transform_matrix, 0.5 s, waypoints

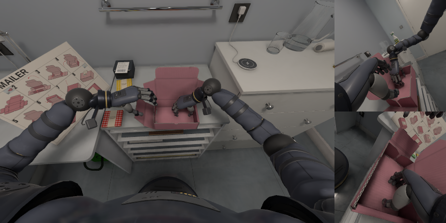R 495 -59 800, 4 -7 -100, 5 100 -6, 50, tips 15 14 124, 21 79 125, 4 80 125, -13 79 122, -28 82 109. L 410 102 957, 15 -54 -83, -37 75 -55, 60, tips 15 -9 124, 21 -85 126, 4 -84 125, -12 -85 121, -28 -87 109. Base. Camera 121 5 1355, 57 3 -82, 6 -100 0
right matrix: -0.998 0.054 0.036 0.495 0.052 0.996 -0.066 -0.059 -0.039 -0.064 -0.997 0.800; gripper: 0.050; thumb: 0.015 0.014 0.124; index: 0.021 0.079 0.125; middle: 0.004 0.080 0.125; ring: -0.013 0.079 0.122; little: -0.028 0.082 0.109
left matrix: -0.916 -0.371 0.151 0.410 -0.391 0.747 -0.538 0.102 0.086 -0.552 -0.829 0.957; gripper: 0.060; thumb: 0.015 -0.009 0.124; index: 0.021 -0.085 0.126; middle: 0.004 -0.084 0.125; ring: -0.012 -0.085 0.121; little: -0.028 -0.087 0.109
base: 0.000 0.000 0.000

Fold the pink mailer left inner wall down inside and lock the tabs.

right matrix: -0.998 0.052 0.030 0.495 0.049 0.995 -0.090 -0.063 -0.035 -0.088 -0.996 0.792; gripper: 0.048; thumb: 0.016 0.014 0.124; index: 0.021 0.075 0.126; ring: -0.013 0.079 0.121; little: -0.027 0.082 0.109
left matrix: -0.806 -0.567 0.171 0.424 -0.585 0.716 -0.382 0.178 0.094 -0.408 -0.908 0.927; little: -0.028 -0.086 0.109
